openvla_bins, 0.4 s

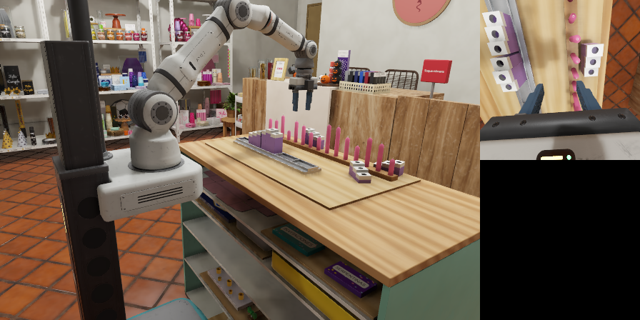R 251 -213 1361, -1 95 30, 86 -14 49, 56. Base. Camera 409, 1 -95 -31

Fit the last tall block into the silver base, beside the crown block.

176 148 164 129 130 128 130 128 128 128
